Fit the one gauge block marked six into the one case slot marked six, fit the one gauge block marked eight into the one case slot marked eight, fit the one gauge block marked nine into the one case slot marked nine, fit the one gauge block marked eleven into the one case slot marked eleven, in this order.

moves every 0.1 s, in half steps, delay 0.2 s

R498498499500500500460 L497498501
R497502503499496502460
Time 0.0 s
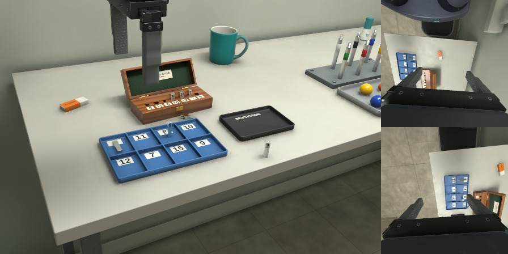C532 R483550370500600500454500589110e431472315 L431528435500600500454500589110e363469396

R495506506498490505460 L498500499
R491514511492476512460 L498500499
R487524518487462518460
R482534525481452522460
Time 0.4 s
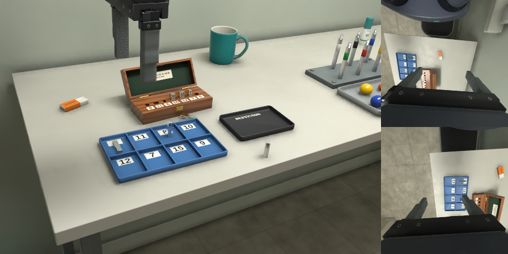C532 R483551371497600498449500586081e432472316 L431528435500600500454500589110e363469396

R480540528477446522460
R480546528472442523468
R480548528471442520500
R480550530468440516500
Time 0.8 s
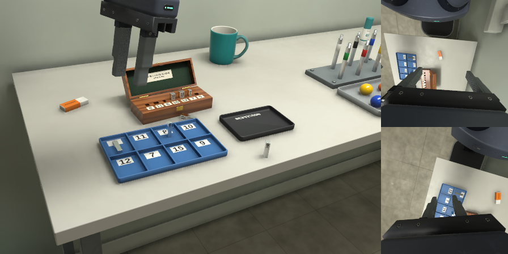C532 R479558376485597480421500562031e442475327 L431528435500600500454500589110e363469396

R482548529467442514500
R481550531465440510500
R480550528465442504500
R480550528465440500500
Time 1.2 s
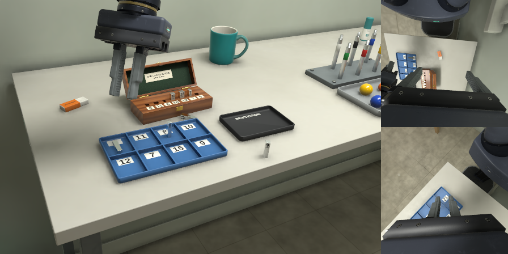C532 R476569382488587451403500523020e451483345 L431528435500600500454500589110e363469396

R480548528464442497500
R481548527466444493500
R484548526471448491500
R486540520477458492500
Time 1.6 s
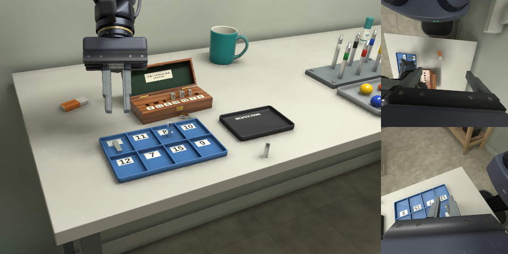C532 R472580389515570430402500479020e451491365 L431528435500600500454500589110e363469396

R490534513485470493500
R495522506493484497500
R497514501
R498506499
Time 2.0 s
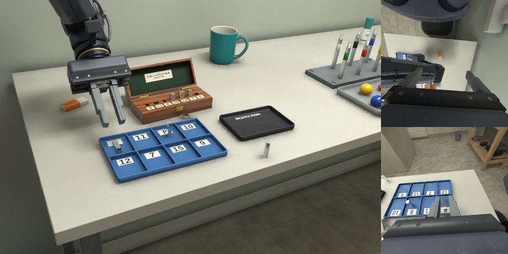C532 R470588392538558428412500453020e447498379 L431528435500600500454500589110e363469396

hold
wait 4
R497498497
hold
hold
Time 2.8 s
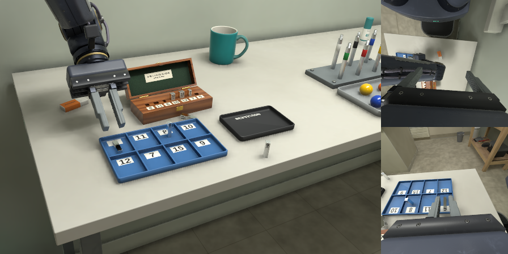C532 R470590393539558428412500452020e446500380 L431528435500600500454500589110e363469396

R498498499
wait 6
R500502500498502499500
R500508500498504499500
R500518500501506498500
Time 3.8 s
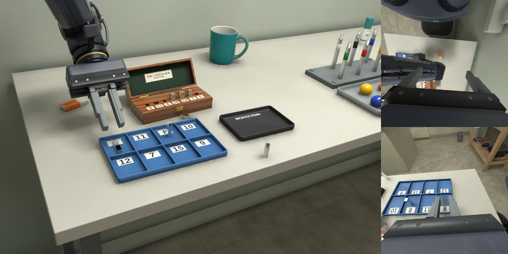C532 R469590393539558428412500452020e446499380 L431528435500600500454500589110e363469396

R500528500501506498500
R500532500
R500532500
R498522499
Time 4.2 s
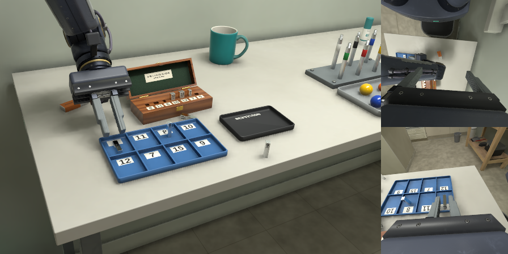C532 R470594393536557426410500456020e447503382 L431528435500600500454500589110e363469396

R499512497
hold
R498502499502500501480
hold
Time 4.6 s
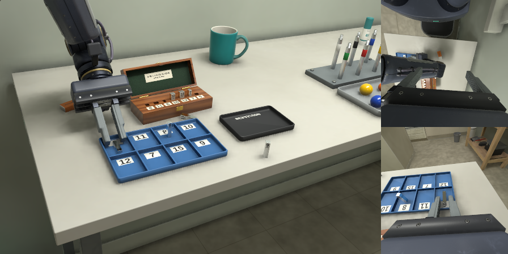C532 R470598393536557426410500456020e448506385 L431528435500600500454500589110e363469396

hold
R499502497
hold
hold
hold
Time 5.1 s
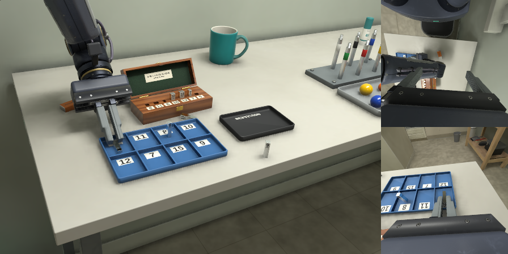C532 R470598393536557426410500456009e448506384 L431528435500600500454500589110e363469396

hold
R501488498
R502472501504502502500
R505454509511510505500
R511450518518520508500
R519460531533534510500
